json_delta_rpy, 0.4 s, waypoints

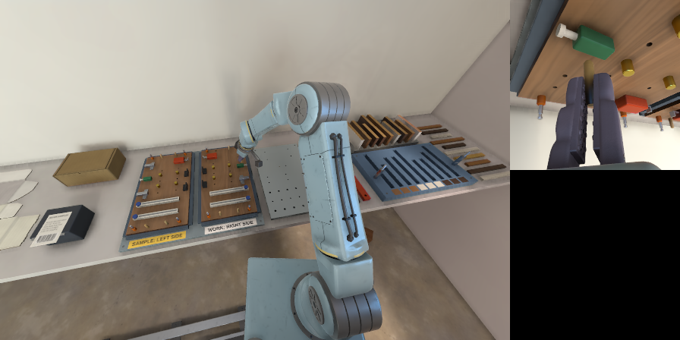R 586 267 70, 17 28 -95, -84 53 1, 6. Base. Head 2 49. Camera 17 187 656, 65 2 -76, 3 -100 0

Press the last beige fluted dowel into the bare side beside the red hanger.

{"arm": {"position": {"x": 69.9, "y": 94.1, "z": -4.6}, "rotation": {"roll": 1.0, "pitch": -0.6, "yaw": -10.1}, "grip": 0.00}, "base": {"forward": -0.2, "left": 0.6, "turn_left": 0.0}, "head": {"pan": -0.1, "tilt": 0.0}}
